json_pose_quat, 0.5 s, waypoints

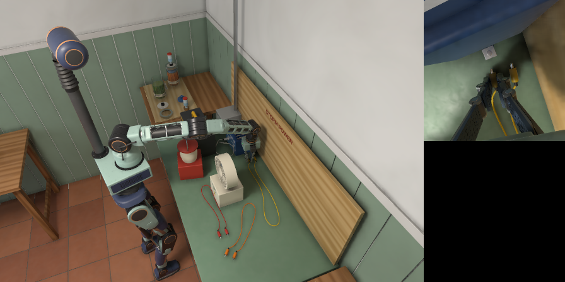R 673 -165 822, 3 10 -99, 94 -33 0, 12. Base. Camera -112 -1129 2149, 35 64 -69, 85 -53 -5
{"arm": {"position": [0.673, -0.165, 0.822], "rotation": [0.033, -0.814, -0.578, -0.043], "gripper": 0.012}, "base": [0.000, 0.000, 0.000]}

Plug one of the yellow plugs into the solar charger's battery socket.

{"arm": {"position": [0.641, -0.148, 0.865], "rotation": [0.026, -0.900, -0.433, -0.047], "gripper": 0.000}}
